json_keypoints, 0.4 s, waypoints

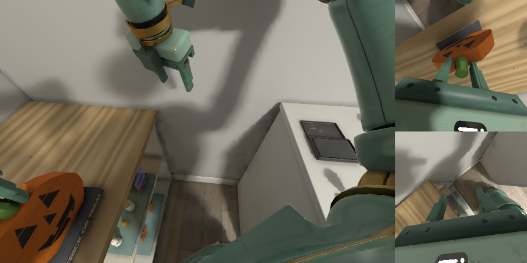R 498 -134 247, 19 -27 -94, -83 -55 -1, 64. L 382 223 186, 2 2 -100, -33 94 2, 40. Base. Camera 183 -34 456, 56 -28 -78, -45 -89 0
{"right": {"points": [475.5, -101.7, 360.1, 533.0, -111.1, 247.2, 463.2, -157.7, 246.6]}, "left": {"points": [379.9, 220.6, 305.5, 372.4, 251.6, 186.1, 392.5, 195.2, 185.1]}, "base": [0.0, 0.0, 0.000]}

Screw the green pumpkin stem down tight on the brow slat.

{"right": {"points": [474.9, -102.1, 360.5, 532.5, -111.5, 247.6, 462.7, -158.0, 247.0]}, "left": {"points": [379.9, 220.5, 305.5, 379.1, 232.8, 185.8, 385.8, 214.0, 185.5]}, "base": [0.2, -0.2, -0.001]}
